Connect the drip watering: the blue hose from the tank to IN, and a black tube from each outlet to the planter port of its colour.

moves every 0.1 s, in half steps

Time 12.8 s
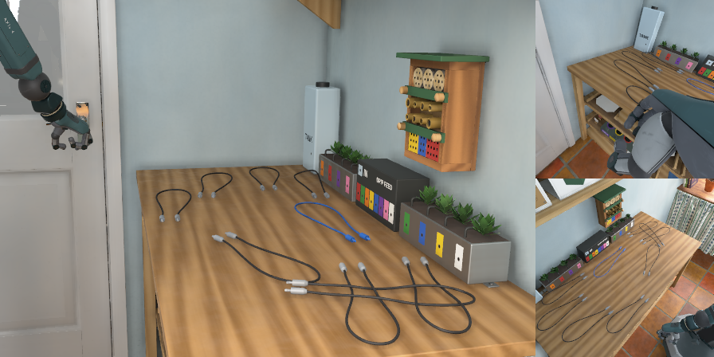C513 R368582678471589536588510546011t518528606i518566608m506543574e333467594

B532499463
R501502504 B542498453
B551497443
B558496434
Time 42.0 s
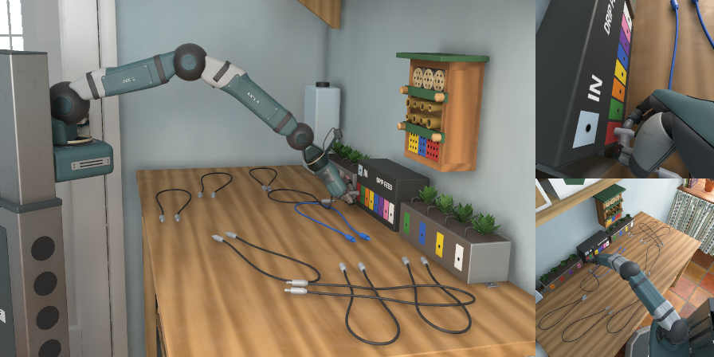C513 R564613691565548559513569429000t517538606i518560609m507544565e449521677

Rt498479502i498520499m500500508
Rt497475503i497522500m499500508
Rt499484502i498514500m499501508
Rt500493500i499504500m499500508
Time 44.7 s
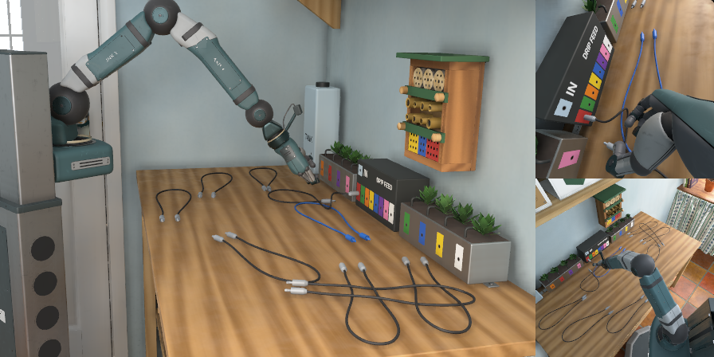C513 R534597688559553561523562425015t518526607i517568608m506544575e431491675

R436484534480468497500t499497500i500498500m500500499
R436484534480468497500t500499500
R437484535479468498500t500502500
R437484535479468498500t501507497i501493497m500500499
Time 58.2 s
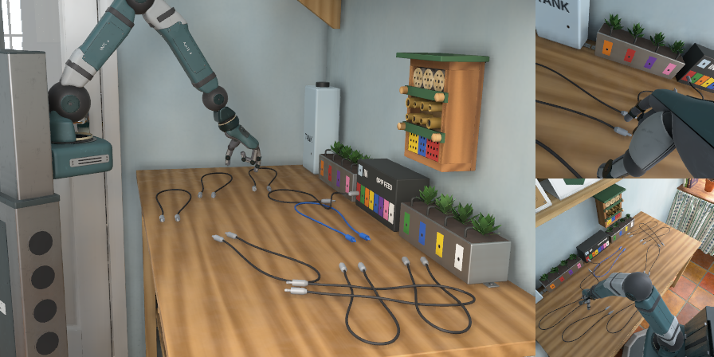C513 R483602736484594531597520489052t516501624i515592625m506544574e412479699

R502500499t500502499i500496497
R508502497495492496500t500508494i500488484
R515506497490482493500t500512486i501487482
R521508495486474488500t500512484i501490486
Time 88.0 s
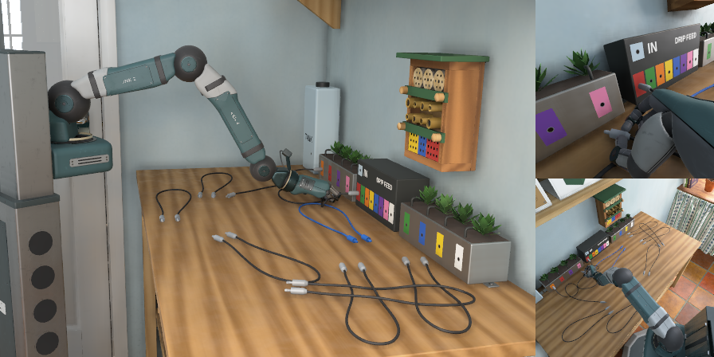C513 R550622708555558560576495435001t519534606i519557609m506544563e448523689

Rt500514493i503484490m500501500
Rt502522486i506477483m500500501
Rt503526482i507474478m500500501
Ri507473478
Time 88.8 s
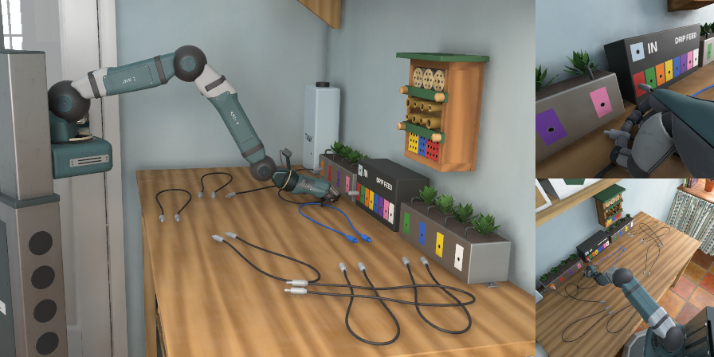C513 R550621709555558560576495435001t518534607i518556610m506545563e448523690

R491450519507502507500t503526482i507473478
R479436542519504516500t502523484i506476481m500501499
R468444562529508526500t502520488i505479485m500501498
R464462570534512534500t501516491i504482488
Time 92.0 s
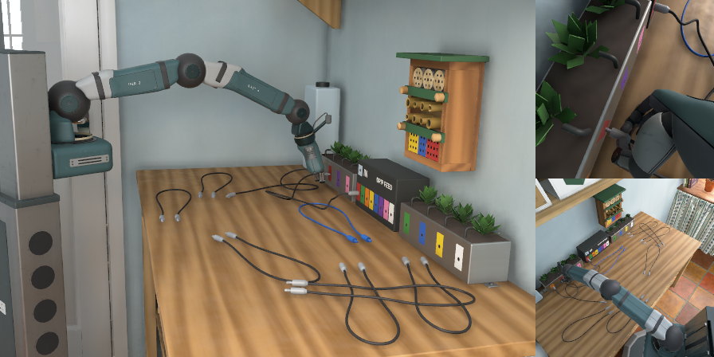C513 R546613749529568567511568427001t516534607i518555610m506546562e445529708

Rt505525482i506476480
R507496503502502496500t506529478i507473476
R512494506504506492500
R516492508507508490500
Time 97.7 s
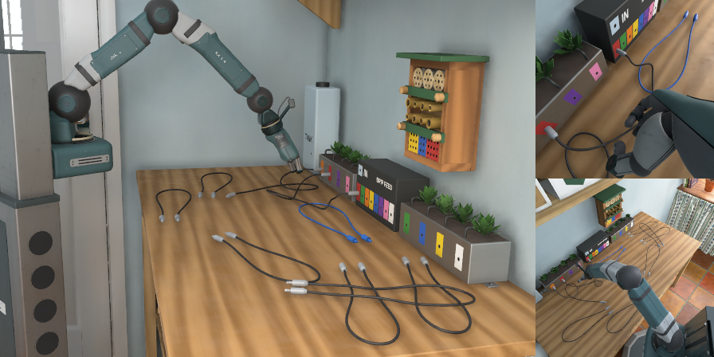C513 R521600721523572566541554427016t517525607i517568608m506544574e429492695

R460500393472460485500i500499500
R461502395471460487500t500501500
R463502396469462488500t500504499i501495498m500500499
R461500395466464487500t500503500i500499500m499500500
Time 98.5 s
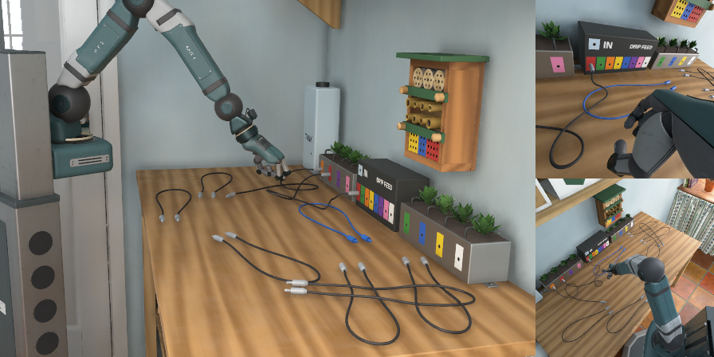C513 R506601679510592538581515443012t517528606i517566607m506543574e419482678

R461500395459468495500
R460498396460468496500i500501500
R460500396459470498500
R461500398458470500500
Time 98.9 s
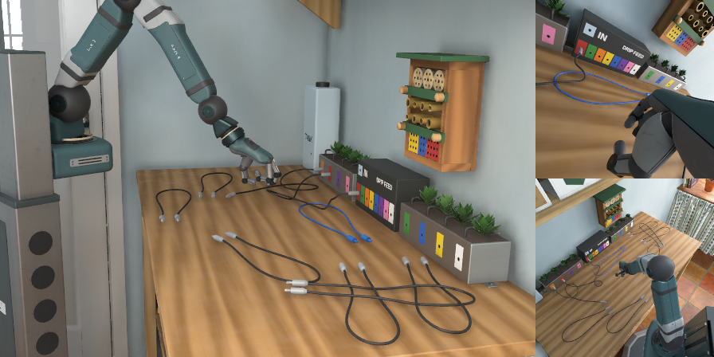C513 R496601655507599508593496464014t517527607i517567608m506543575e414479671

R460500396457470502500
R460502396456472504500
R459504399455472505500
R463508404456474507500
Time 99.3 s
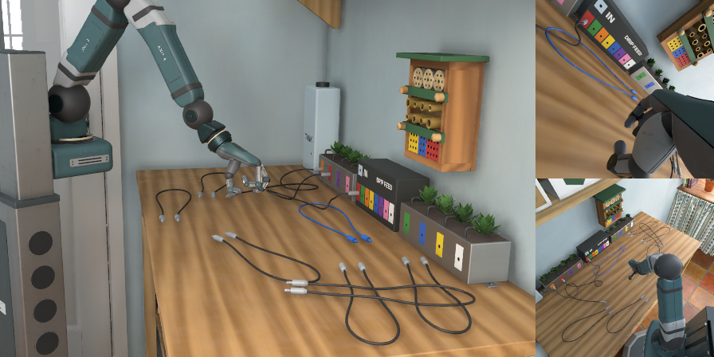C513 R488601633506597478599491486014t517527607i517567608m506543575e411478664

R465518410459476508500
R469530419463478510500
R474542433467480509500
R479550446471484508500
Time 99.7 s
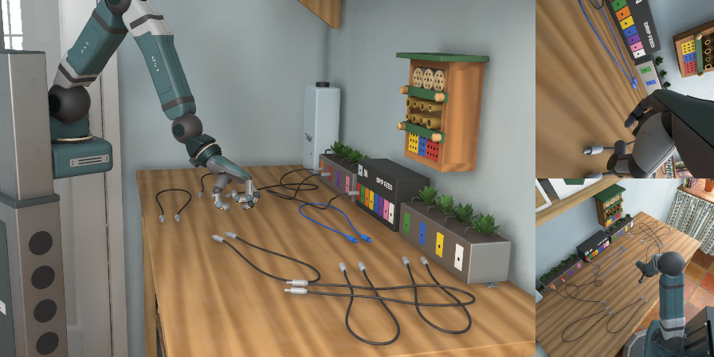C513 R483608617505589455600495503014t517527607i517567608m506543575e413482657

R482548458477486506500
R487540468482488506500
R492524481488494504500
R496508491496498501500
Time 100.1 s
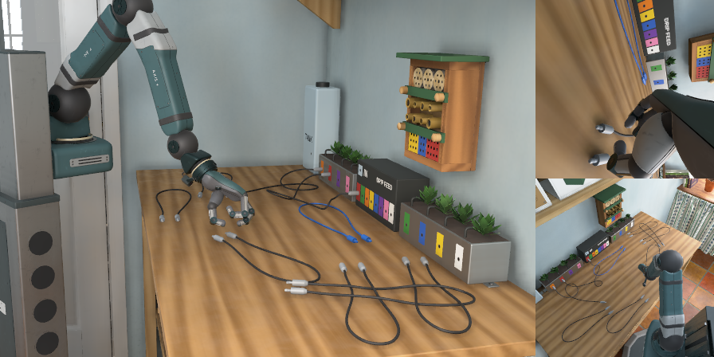C513 R481615611506584446600500510014t517527607i517567608m506543575e418488652

R499500498
hold
R501502502
R501516504
R501532509501498502500
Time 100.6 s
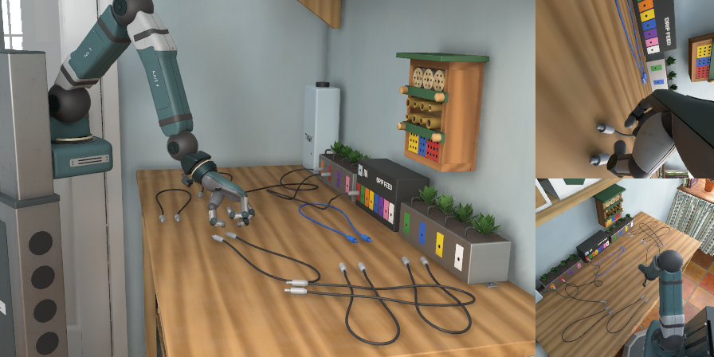C513 R481615611506584446600499510014t517527607i517567608m506543575e419489651

R501538509
R501532504
R500520500
hold
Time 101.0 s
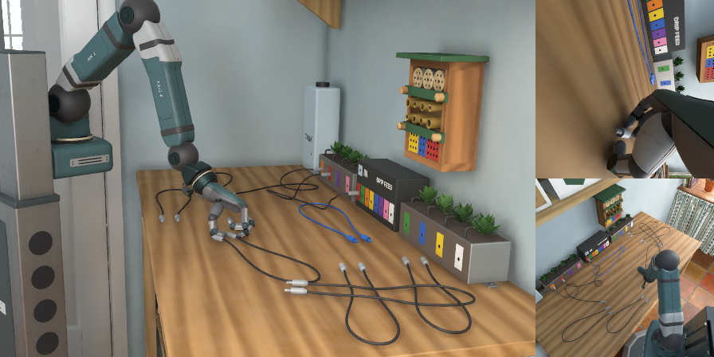C513 R481622613506584446599500511014t517527607i517567607m506543575e423493650

hold
Rt501505500i501495501
hold
hold
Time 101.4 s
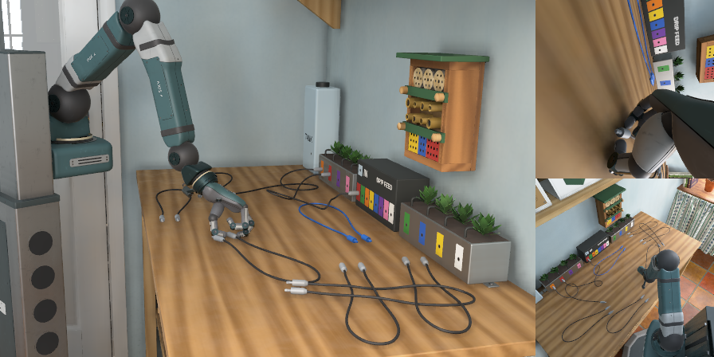C513 R481622612506584446599500511010t518530607i518565608m506543575e423493650

R498502501i500495500
Ri500495500
Rt500502500i500497500
Rt500498499i500499499
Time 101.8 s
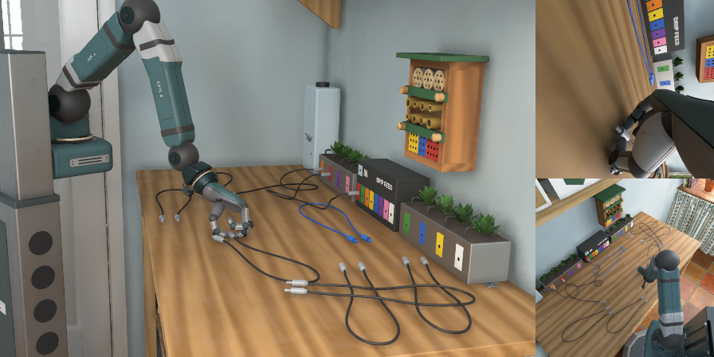C513 R481622613506584446599500511006t518532607i518561608m506543574e423493650

Rt500500499i500498499m500500497
R498502501502502499500
R500502500512510499500t500502499i500497499m500500497
R500502500522520499500m500500497
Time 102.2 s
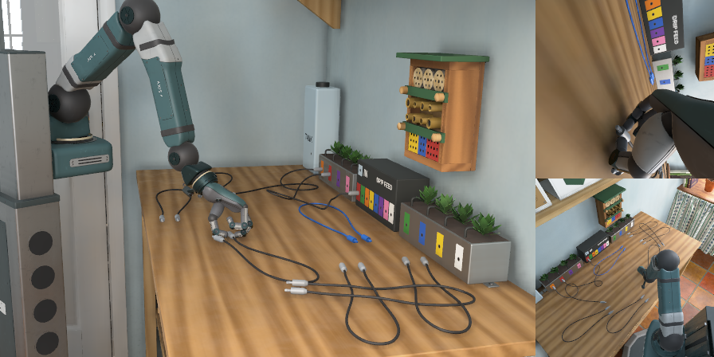C513 R481622613505586449600499508005t518532606i518559607m506543572e423493650

R503504500533532498500t500502500m500500497
R503504500539540496500t500501500m500500497
R504502502541546492500
R502502503542550490500t501501500i500498500m500500498
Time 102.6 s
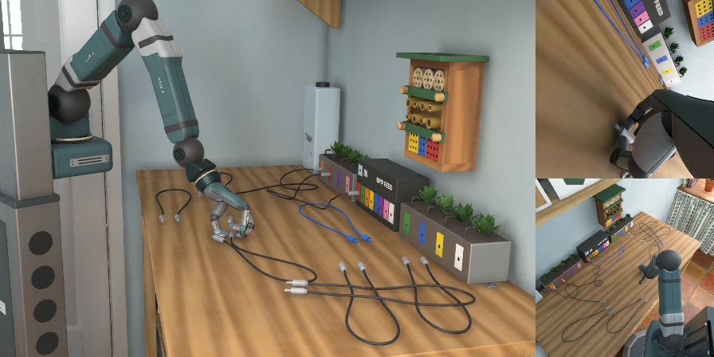C513 R481623614497596473598497481003t517533605i518558606m506544568e422492649

R502502503539552486500
R502502503537552483500
R504502502534552478500t500501500i500498500
R504502502532552477500
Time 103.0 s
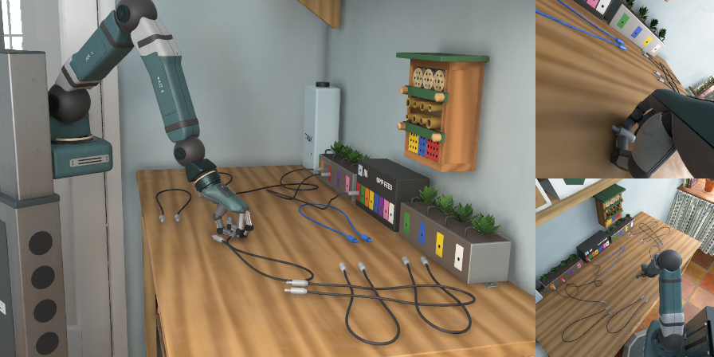C513 R482623616504600500584497445002t518534606i518558607m506544567e421492648

R502502503531550471500
R501504504528550467500
R501504504528548463500
R501506504527546459500
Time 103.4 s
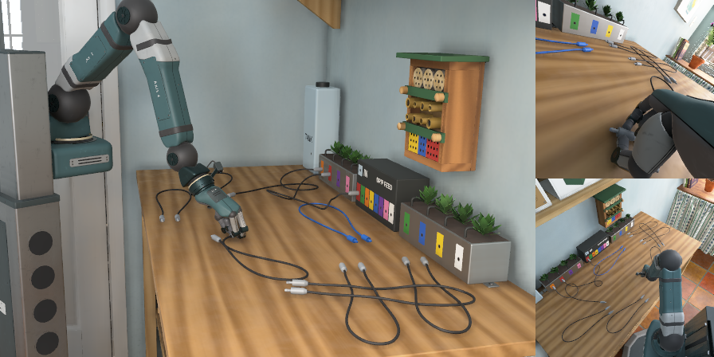C513 R483623617529594515558495419002t517534605i518559608m506544567e422494647

R502506506523542454500
R502506506521536450500
R502506506518530450500
R501506504515526452500
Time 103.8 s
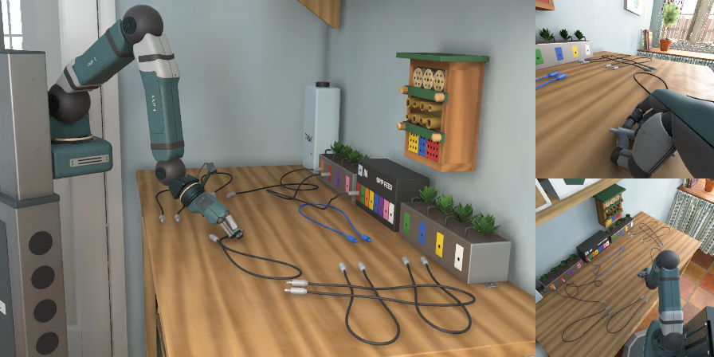C513 R485623618563576517532494406002t517534605i518559608m506544567e426500645

R501506502512518459500
R501506502509514469500t500501500i500496499m500501499
R501506502504506482500
hold
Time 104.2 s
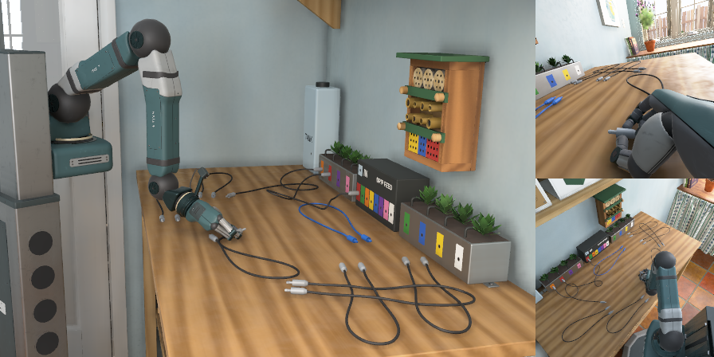C513 R486622619580559514521495402003t518534606i518558608m506545566e430507642

R500504500
R500504500500500500500
Rt501502499i501496498
Rt500501500i500498499m500500502
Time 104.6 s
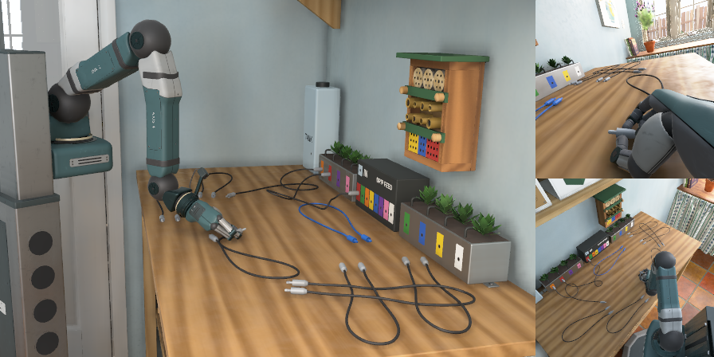C513 R486622619580558514521495402003t518534606i518558608m506545565e430508642

Rt500499500i500502499m500501504
Rt500498501i500504500m500499507
Rt500497500m500499505
Ri500503500m500500505
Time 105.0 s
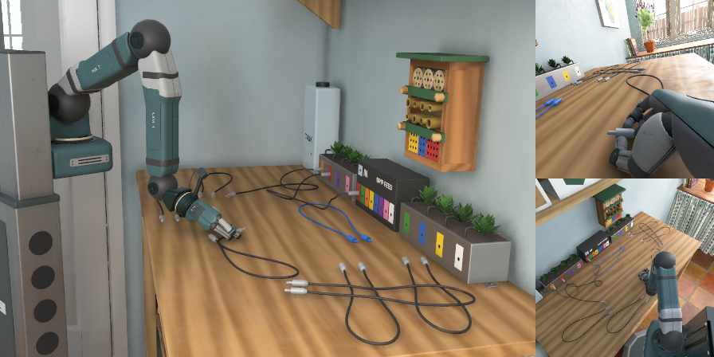C513 R485622619580559514521495402006t518532606i518562608m507543569e430507642

Rt500498500m500500505
R500502500497498507500i499500500m500500505
R499500498497496512500m499501506
R497498500496494515500m499501507
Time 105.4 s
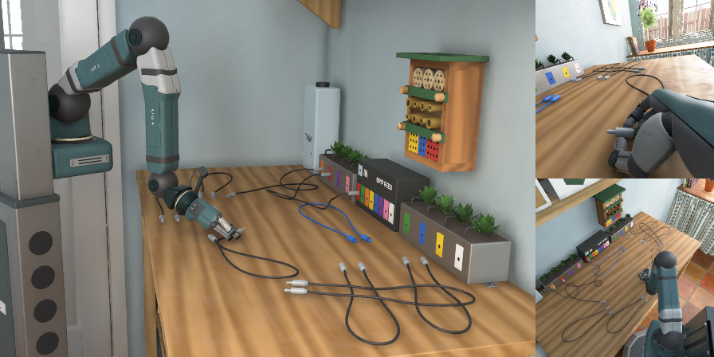C513 R485622618577562514522495403008t518530606i518563608m506543572e429506643

R496496501496494515500t500501500m499502506
Ri500499499m500502505
Rm500502504
hold
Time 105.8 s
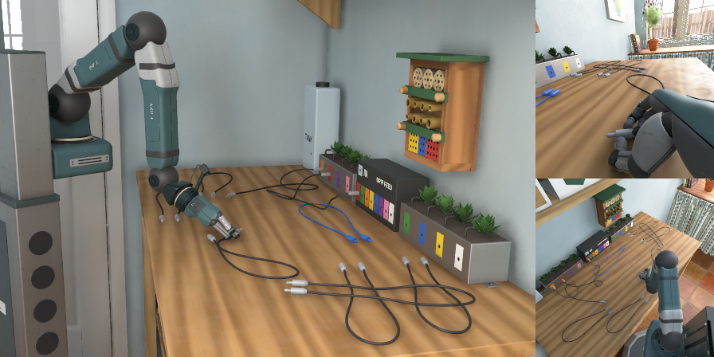C513 R484622618572567515525495403008t518531606i518563608m506544577e427503643

Rm500501502
Rt500504500m500500499
Rm500500497
Rt500503500
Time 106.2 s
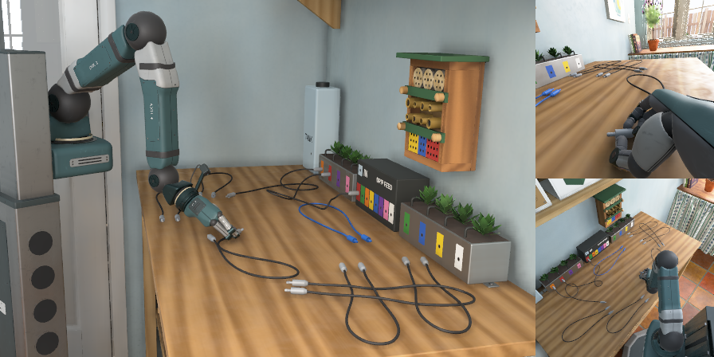C513 R484622618572567515525495403005t518533607i518563608m506544576e427503643

Rt500500499i501497499m500500497
Rt500500499m500500497
R500500500m500500497
Ri500498499m500500497
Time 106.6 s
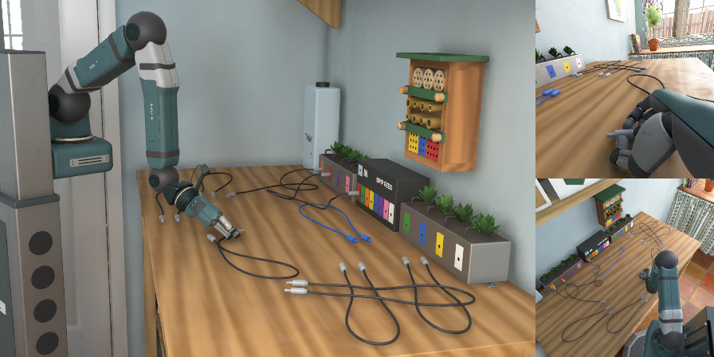C513 R484622618572567515525495403004t518533606i518561607m506544572e427503643

Rm500500497
Rt500501500m500500497
Rm500500497
Ri500499500
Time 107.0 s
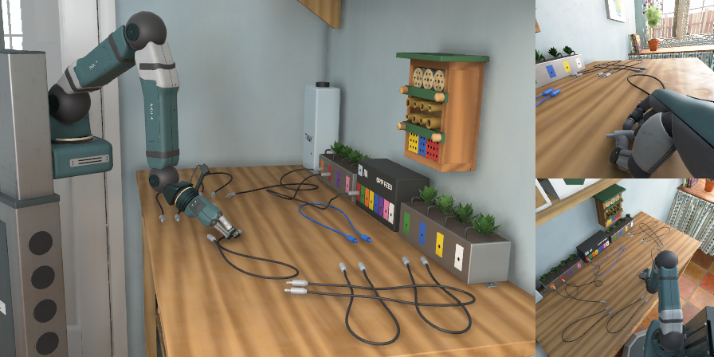C513 R484622618572567515525495403004t518533606i518561607m506544569e427503643

hold
Rt500496501i500503500m500500501
Rt498489502i498512501m500499503
Rt498485502i498517500m500500506
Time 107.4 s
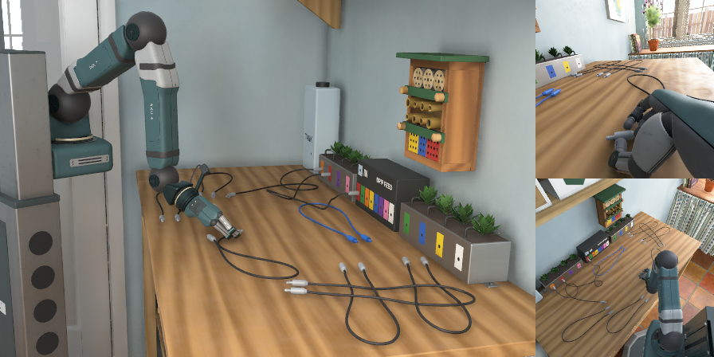C513 R484622618572567515525495403009t517530607i518564607m506544569e427503643

Rt498486501m500500505
Rt499490501
Rt499494499m500500502
Rt499496499i500501500
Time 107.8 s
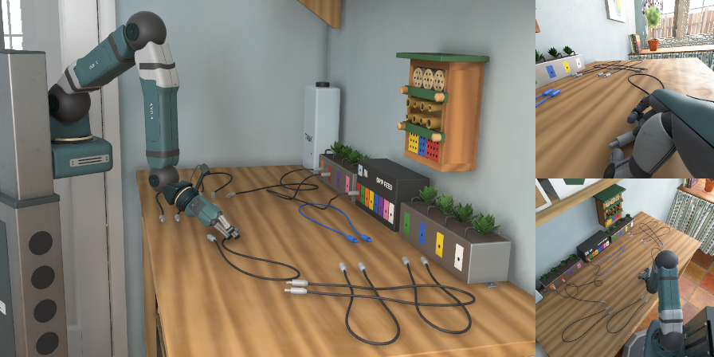C513 R484621618572567515525495403030t516516608i516578607m506543574e427503643

hold
Rt499498499
R500498500
R500484500
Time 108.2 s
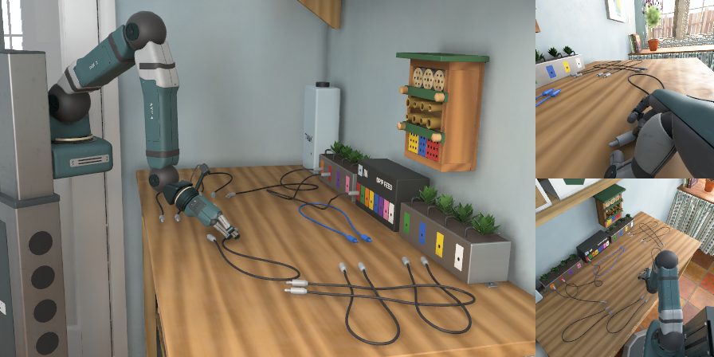C513 R484621618572567515525495403032t515514607i516578607m506543575e427503643

R499468498t500500499
R490456497500502500500t501501499
R483452493t501501500
R481458494500504500500
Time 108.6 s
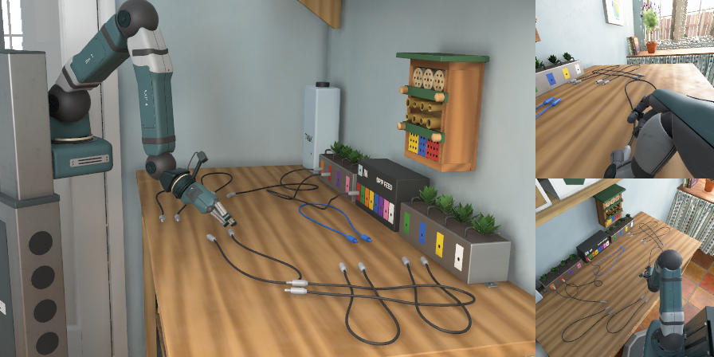C513 R482613617572567514524495403030t516515607i516578607m506543575e422495646

R484468494
R490484497
hold
hold
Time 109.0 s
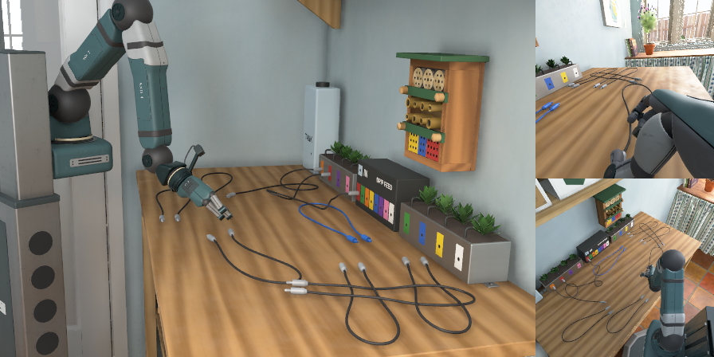C513 R480609617573567513522495403031t516515607i516578607m506543575e419491647

R500476500490492510500t501504499i501494500
R500454500480484520500t501512499i501488500
R501450502468474528500
R503462500460466534500t501506500i499500500m500500499
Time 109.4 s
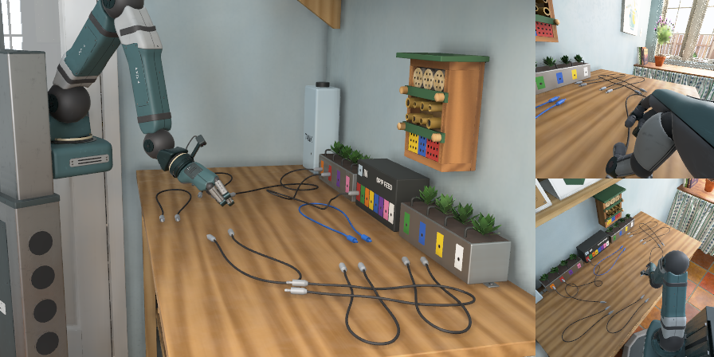C513 R480603617563577511534485407017t517524606i517569607m506543575e413484651

R506476501455460540500t500500499i500500499m500500497
R506484501453456541500t501503500i501497500m500500499
R504492502453454541500t499495500i500496500
R504498502453454541500t500498500i501495500m500500498
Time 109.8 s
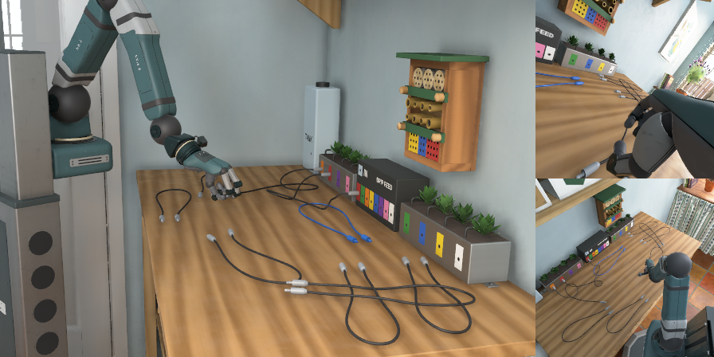C513 R479600616533594495570472434015t517525606i517566607m506543573e408479655

R506502501455454537500t500502500i499500500m500500501
R505504504457454536500t500503500i500499500m500501500
R505508504458454535500t501504500m500500502
R504510502460454534500t500500499i500499500
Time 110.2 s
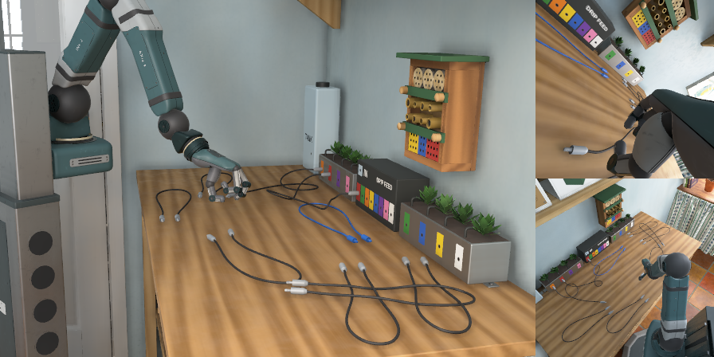C513 R480600615516596475591476465013t517527606i517566607m506544573e408479657

R502516503462456530500t500502499i500497499m500500498
R503522505464458528500t500500499i500499500m500500501
R503536505469462525500t500502500i500498500m500500498
R504550502474468521500i500500501m500500502
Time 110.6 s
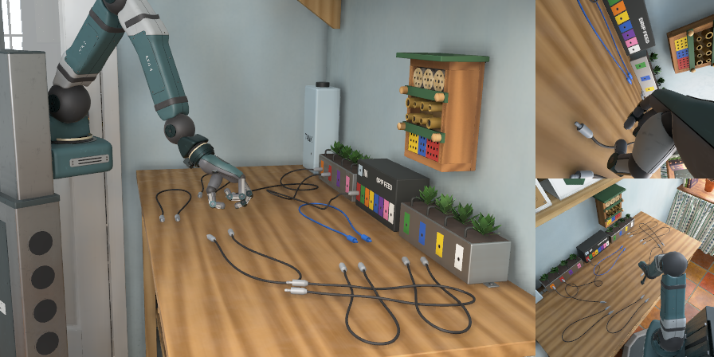C513 R480606615507588453600493502011t517528606i518564607m506543573e412481656

R504554502481476514500i500499500m500500501
R504546502487484509500i500501500
R501528504494492505500
hold
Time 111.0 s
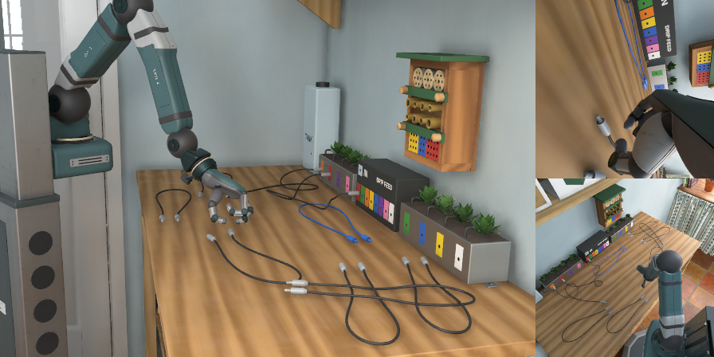C513 R480614615507584446599500512010t517529606i518565607m506543574e418487654

hold
R500500500
R500504500500500500500
R501518504
R501534509500498500500
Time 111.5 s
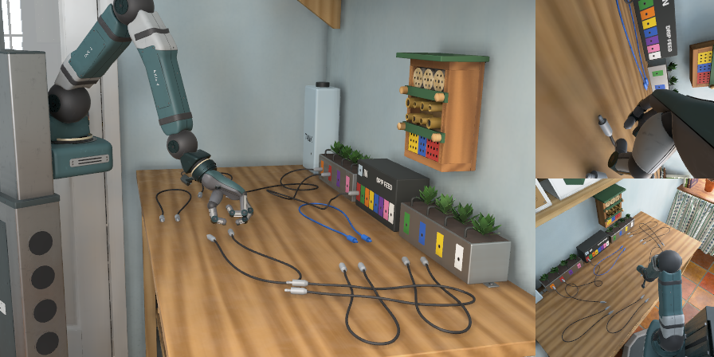C513 R480615615507584446599500512010t517529606i518565607m506543574e419488653

R503538508
R501532504
R500518500
hold
